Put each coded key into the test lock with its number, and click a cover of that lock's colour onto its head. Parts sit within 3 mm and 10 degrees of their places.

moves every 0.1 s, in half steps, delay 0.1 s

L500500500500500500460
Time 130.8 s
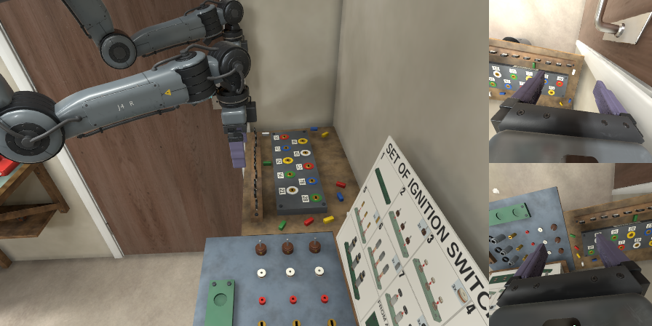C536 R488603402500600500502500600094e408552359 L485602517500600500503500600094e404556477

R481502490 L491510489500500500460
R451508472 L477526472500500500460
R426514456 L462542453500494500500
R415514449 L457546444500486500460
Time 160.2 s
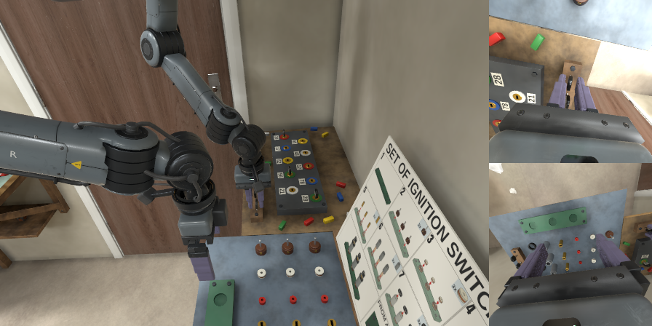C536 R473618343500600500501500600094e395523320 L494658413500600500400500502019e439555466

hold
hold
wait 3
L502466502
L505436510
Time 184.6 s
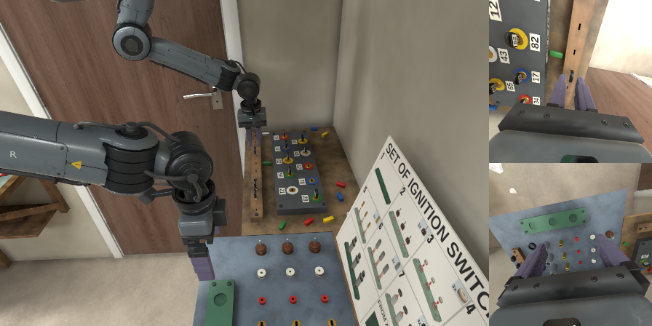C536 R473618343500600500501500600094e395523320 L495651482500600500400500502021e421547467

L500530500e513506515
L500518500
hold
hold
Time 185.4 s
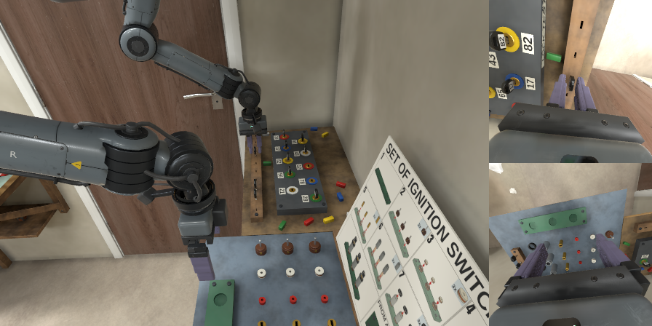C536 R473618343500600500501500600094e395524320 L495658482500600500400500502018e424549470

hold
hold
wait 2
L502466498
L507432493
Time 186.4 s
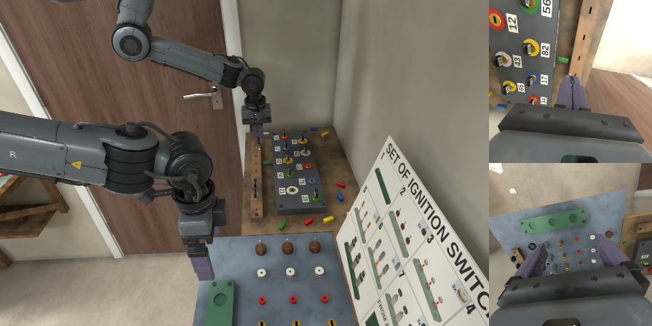C536 R473618343500600500501500600094e395524320 L501644476500600500400500502006e421548466

L576500427
L576500425
L574498425
L574500427
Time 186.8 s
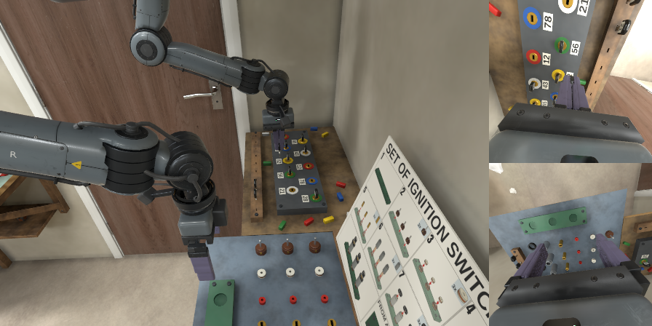C536 R473618343500600500501500600094e395523320 L517643460500600500400500502006e434553468

L574504427
L570508430e581514489
L555526445
L535542467
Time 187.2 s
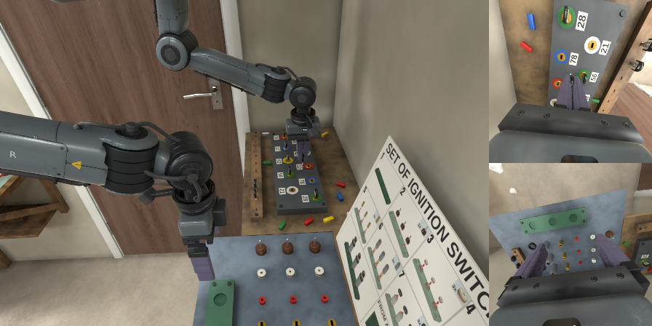C536 R473618343500600500501500600094e395523319 L534644444500600500400500502006e451557466

L515532483
L503510494
L500500500
hold
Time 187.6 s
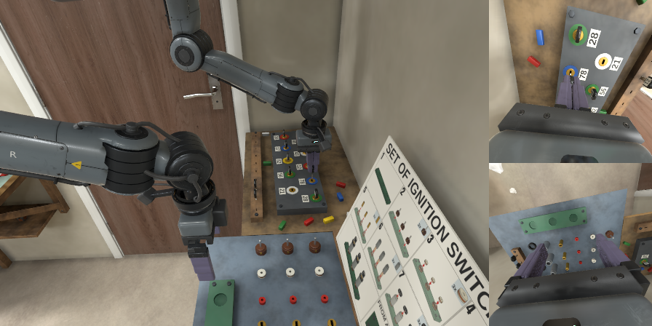C536 R473618343500600500501500600094e395523320 L539650439500600500400500502006e459558464

hold
L500508500
L500518500
L502522500
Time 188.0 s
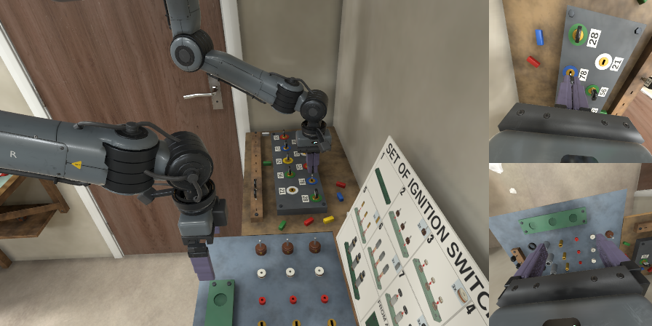C536 R473618343500600500501500600094e395523320 L538651439500600500400500502006e459558464

L500526500
L500526500
L500524500
L500514500
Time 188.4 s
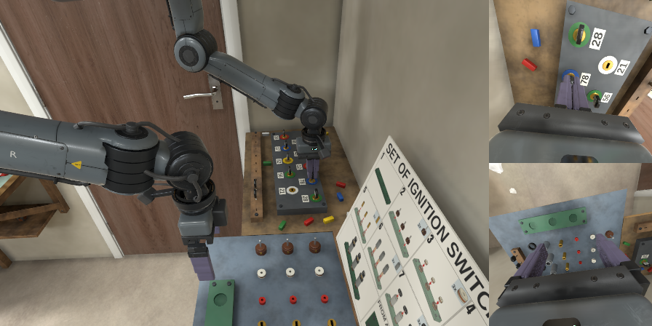C536 R473618343500600500501500600094e395523320 L539657439500600500400500502006e462558463

hold
hold
L500502500500500500515
hold
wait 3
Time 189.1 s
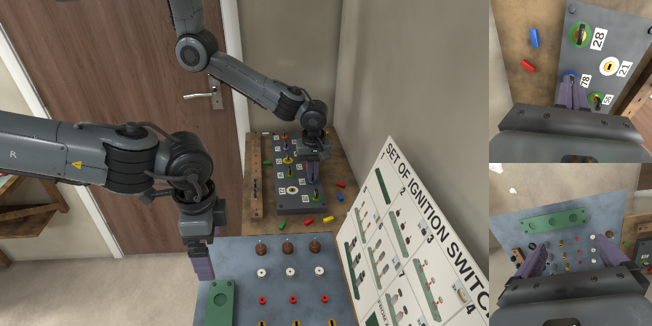C536 R473618343500600500501500600094e395523320 L539658439500600500400500502018e463558462

hold
L500484500
L500454500
L482442500
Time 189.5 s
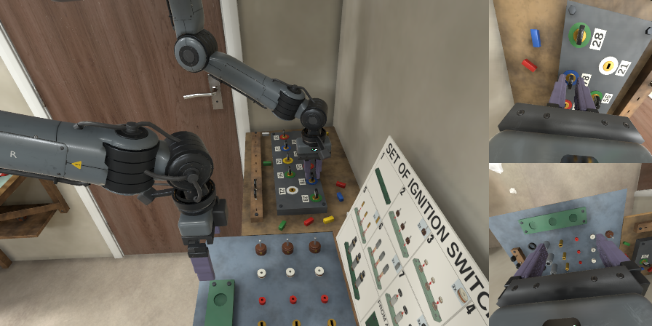C536 R473618343500600500501500600094e395523320 L539655439500600500400500502021e462558463

L454450498
L427470494
L411488494e429488532
L405498494
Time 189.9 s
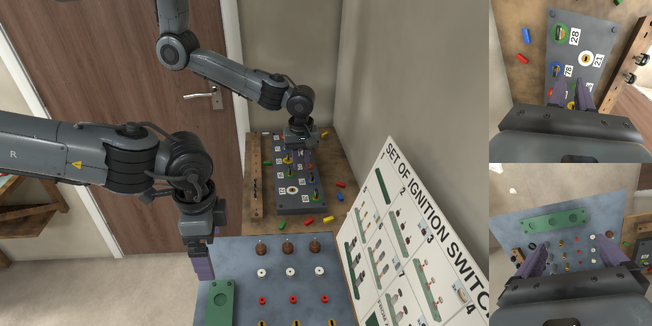C536 R473618343500600500501500600094e395523320 L527646438500600500400500502021e450557466

L405500494
L405502492
L405502492
L417508493
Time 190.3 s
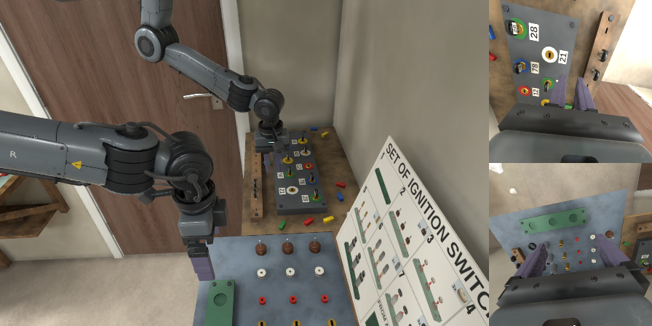C536 R473618343500600500501500600094e395523320 L506646437500600500400500502021e434553473

L439522495e476486520
L464524497
L486512499
hold
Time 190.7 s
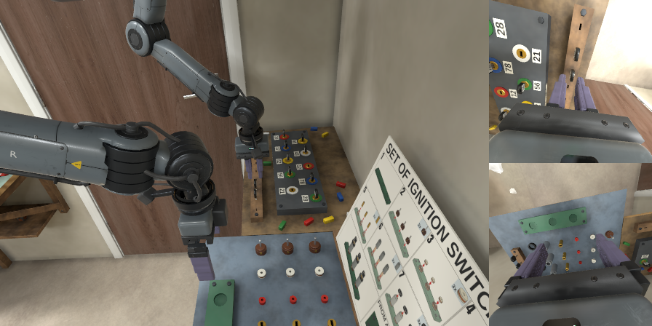C536 R473618343500600500501500600094e395523320 L494650436500600500400500502021e428549478

hold
hold
L500516500
L500534500
L500536500
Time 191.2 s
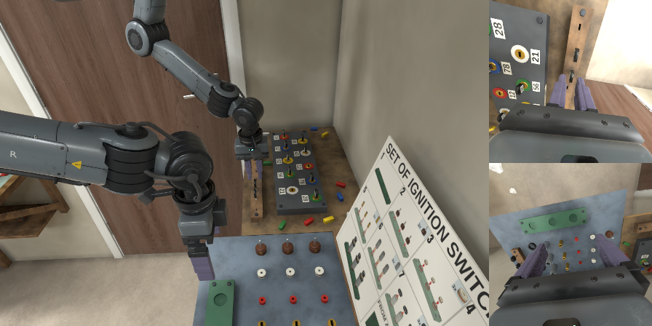C536 R473618343500600500501500600094e395523320 L494651436500600500400500502021e428550477

L500530500
L500518500
hold
hold
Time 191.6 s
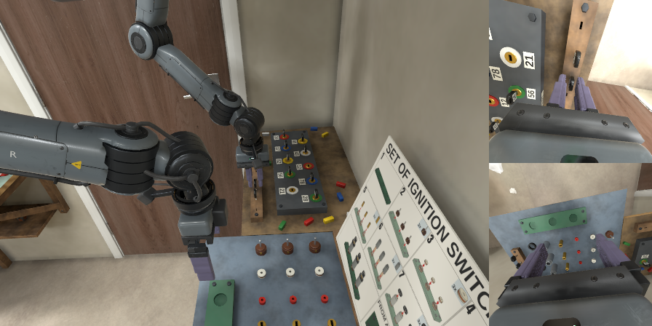C536 R473618343500600500501500600094e395523320 L494658436500600500400500502021e430551475

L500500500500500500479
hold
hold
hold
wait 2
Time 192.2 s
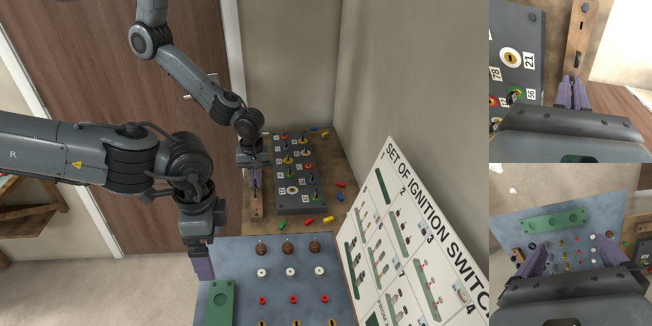C536 R473618343500600500501500600094e395523320 L494658436500600500400500502006e430551475

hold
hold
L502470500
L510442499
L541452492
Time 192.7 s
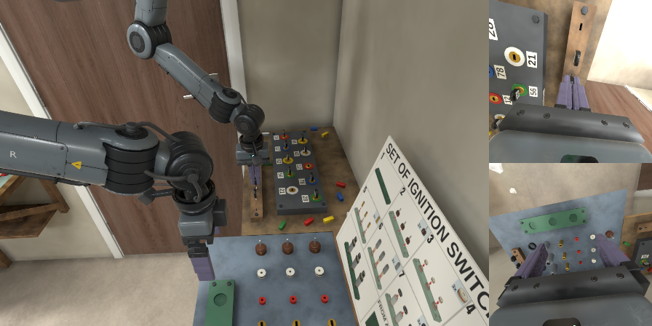C536 R473618343500600500501500600094e395523320 L494653436500600500400500502006e429551475

L575474481
L594488476e566528472
L592498478
L579508483
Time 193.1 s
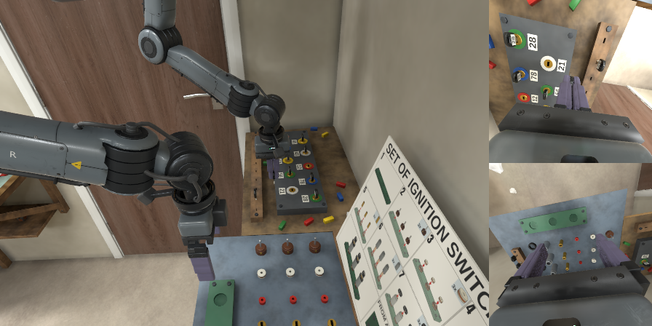C536 R473618343500600500501500600094e395523320 L511648432500600500400500502006e437554472

L561512485
L534508493
L510502499
hold
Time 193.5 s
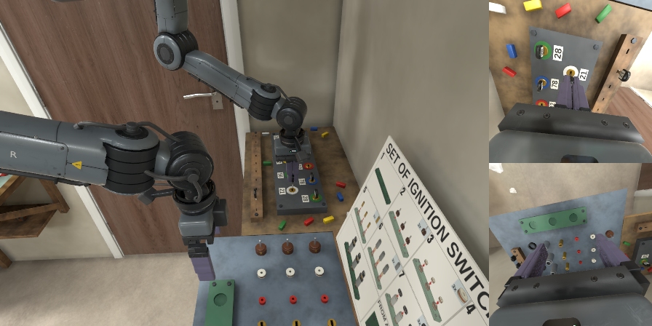C536 R473618343500600500501500600094e395523319 L522650430500600500400500502006e448557466

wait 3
L500500500
hold
L500504500
L500512500
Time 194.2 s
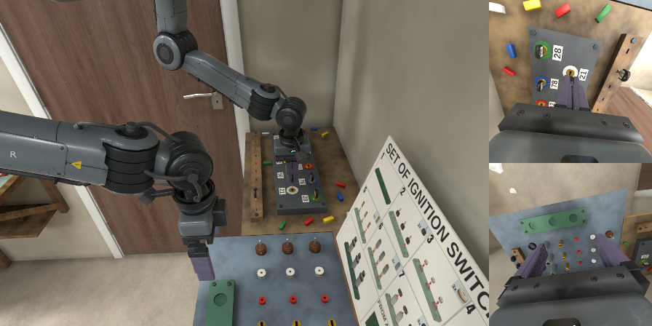C536 R473618343500600500501500600094e395523320 L522650430500600500400500502006e448557466

L500520500
L500526500
L500526500
L500526500
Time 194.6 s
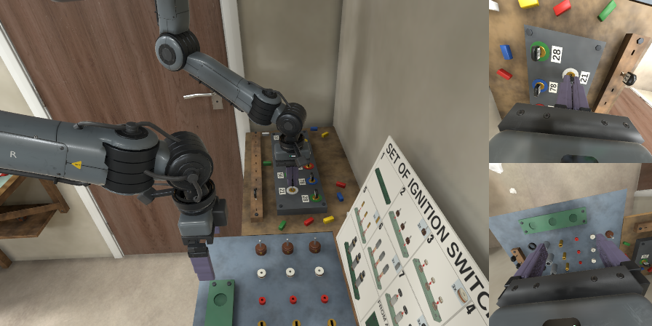C536 R473618343500600500501500600094e395523320 L522655430500600500400500502006e450557465

L500520500
hold
hold
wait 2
L500502500500500500515
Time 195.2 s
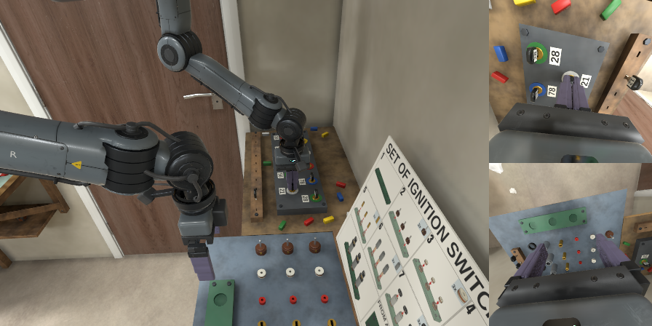C536 R473618343500600500501500600094e395523320 L522658430500600500400500502006e451557464

hold
hold
hold
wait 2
L500480500
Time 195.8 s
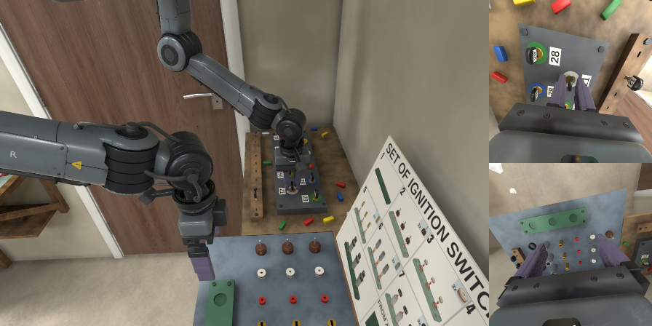C536 R473618343500600500501500600094e395523320 L522658430500600500400500502021e451557464

L498448500
L476438496
L439456489e451488538
L410476484
